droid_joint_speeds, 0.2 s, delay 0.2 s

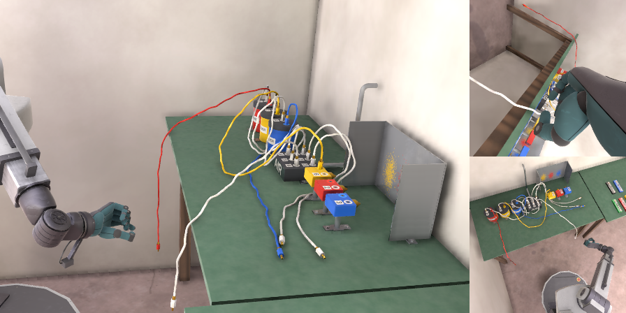R joints 39 60 60 74 -86 156, 560 -140 813, 92 27 -28, -31 95 -9, 7, tips 17 29 104, 18 67 105, 6 36 87, -8 31 78, -18 32 70. Torso joints 659. Base. Camera 928 -1283 1518, -10 92 -38, 99 13 5

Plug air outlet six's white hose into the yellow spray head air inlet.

[0.01, 0.01, -0.001, 0.00, -0.01, 0.01, 0.92, 0.000, 0.000, 0.000, 0.000, 0.000, 0.000, 0.000, 0.000, 0.000, 0.000, 0.000, 0.000, 0.000, 0.000, 0.000, -0.094, 0.000, 0.000, 0.00]
